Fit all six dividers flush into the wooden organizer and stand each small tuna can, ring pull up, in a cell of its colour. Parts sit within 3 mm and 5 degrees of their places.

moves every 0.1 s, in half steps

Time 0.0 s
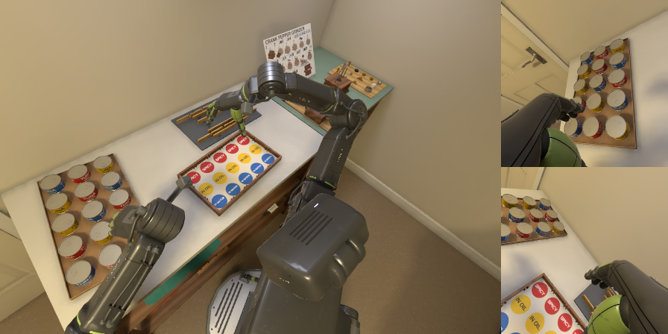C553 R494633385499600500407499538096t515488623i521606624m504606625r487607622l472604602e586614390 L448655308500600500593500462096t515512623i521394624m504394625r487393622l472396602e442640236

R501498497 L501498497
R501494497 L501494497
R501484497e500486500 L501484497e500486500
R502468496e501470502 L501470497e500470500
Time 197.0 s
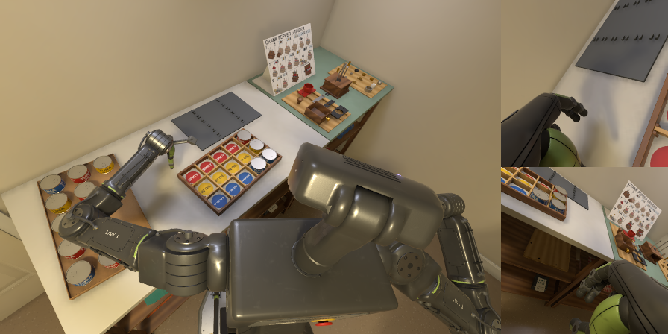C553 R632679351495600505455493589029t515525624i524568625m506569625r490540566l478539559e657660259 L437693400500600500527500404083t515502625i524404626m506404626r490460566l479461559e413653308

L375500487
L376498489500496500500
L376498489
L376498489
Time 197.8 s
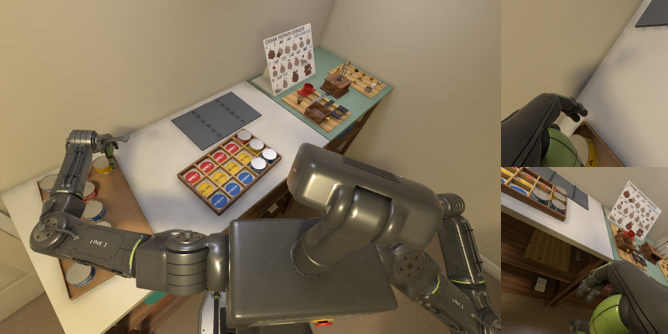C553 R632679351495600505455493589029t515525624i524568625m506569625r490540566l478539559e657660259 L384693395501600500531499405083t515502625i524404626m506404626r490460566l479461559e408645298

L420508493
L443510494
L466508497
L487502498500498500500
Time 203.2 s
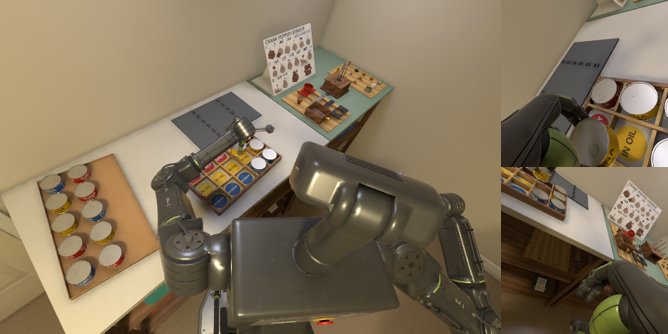C553 R632679351495600505455493589029t515525624i524568625m506569625r490540566l478539559e657659259 L509689419500600500521500402060t515492624i524417625m506418625r490458556l478459551e457662347

L547510505e537496516
L523506503
L504500500
hold
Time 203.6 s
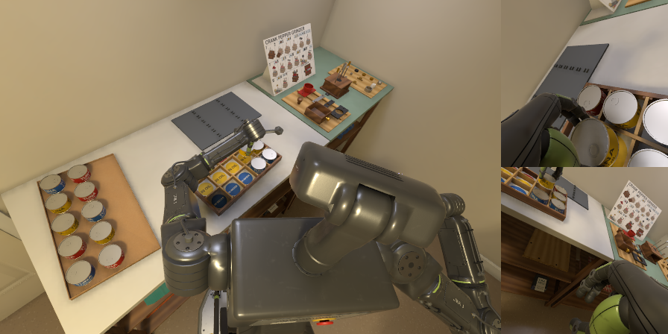C553 R632679351495600505455493589029t515525624i524568625m506569625r490540566l478539559e657660259 L516691420500600500520500402060t515492624i524417625m506418625r490458556l478459551e462661349

hold
hold
hold
L497496495
hold
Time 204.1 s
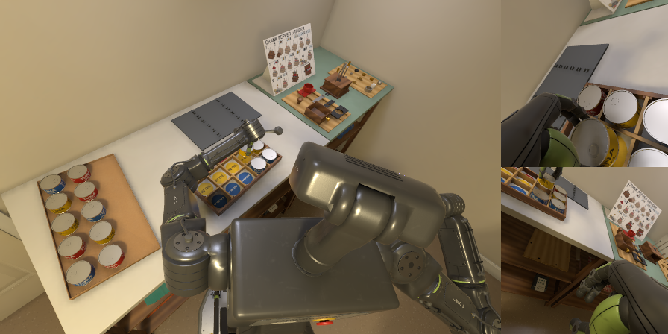C553 R632679351495600505455493589029t515525624i524568625m506569625r490540566l478539559e657660259 L516690420500600500520500402060t515492624i524417625m506418625r490458556l478459551e462661349

hold
hold
L497520499
L497542499
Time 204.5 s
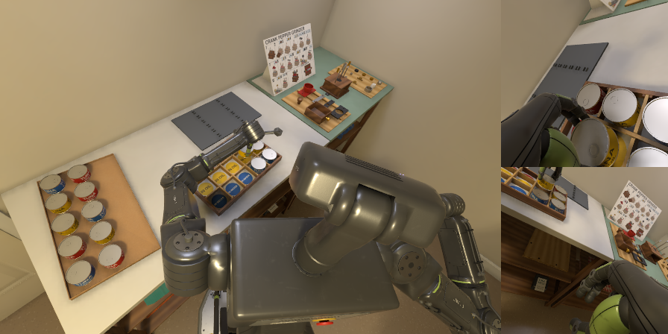C553 R632679351495600505455493589029t515525624i524568625m506569625r490540566l478539559e657659259 L515694420500600500520500402060t515492624i524417625m506418625r490458556l478459551e461662348

L496548498t502482499r500499500
L498538497
L498528497
L499518498
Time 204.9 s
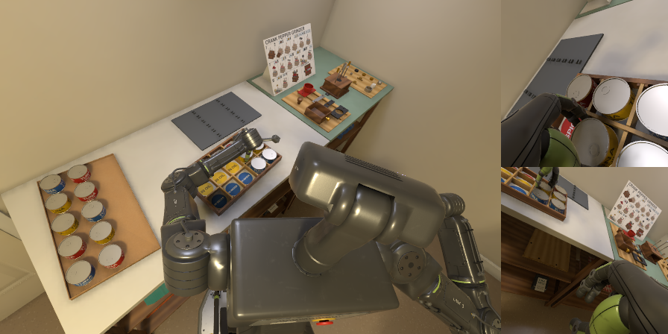C553 R632679351495600505455493589029t515525624i524568625m506569625r490540566l478539559e657660259 L515702420500600500520500402060t516492624i524417625m506419625r490457556l478459551e462666346

L499508498
hold
hold
L499500498t500491500i500504500m500505499
Lt500501500i500501500m500501500
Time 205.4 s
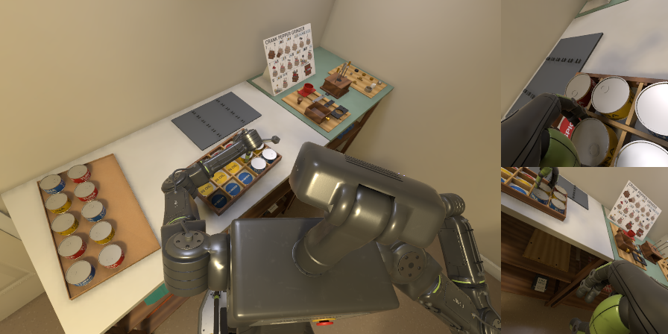C553 R632679351495600505455493589029t515525624i524568625m506569625r490540566l478539559e657659259 L515702420500600500520500402060t515493624i524417625m506419625r490457556l478459551e462666346

Lt500502500i500498500m500498500
Lt500504500i500496500m500496500
Lt500509500i500488500m500487500r500501502l500501501
Lt500510500i500489500m500484500r500500504l501502505
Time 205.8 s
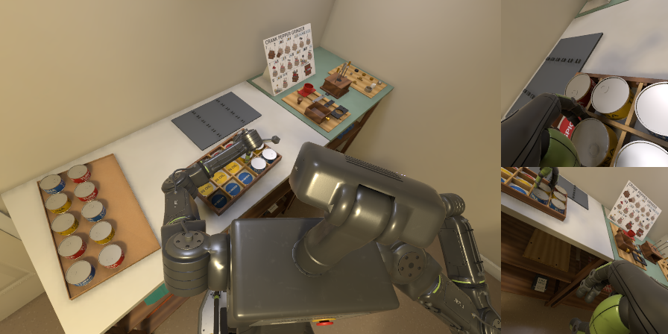C553 R632679351495600505455493589029t515525624i524568625m506569625r490540566l478539559e657659259 L515702420500600500520500402070t515498625i524412625m506415625r490457556l478459551e462666346

Lt500505500m500484500r500502506l500501504
Lt500499500m500489500r500501503l500501503
L497488499t500498500m500499500r500503504l500501504
L496470498m500504500r500502503l501501504
